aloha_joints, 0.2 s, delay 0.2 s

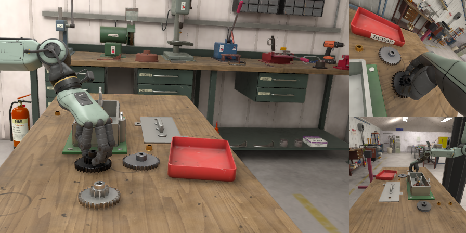R joints 73 -3 95 -29 -67 53, 141 -456 31, 0 0 -100, -50 -87 0, 33, tips 20 30 148, 31 82 149, 7 81 150, -13 51 68. Torso joints 833. Base. Camera -639 -775 364, 95 15 -26, 17 -98 6
[1.270, -0.059, 1.655, -0.498, -1.172, 0.920, 0.29, 0.020, 0.030, 0.148, 0.031, 0.082, 0.149, 0.007, 0.081, 0.150, -0.013, 0.051, 0.068, 0.833, 0.000, 0.000, 0.000]

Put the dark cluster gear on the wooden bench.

[1.271, -0.058, 1.654, -0.497, -1.171, 0.919, 0.18, 0.020, 0.029, 0.148, 0.030, 0.083, 0.149, 0.007, 0.081, 0.150, -0.013, 0.051, 0.068, 0.833, 0.000, 0.000, 0.000]
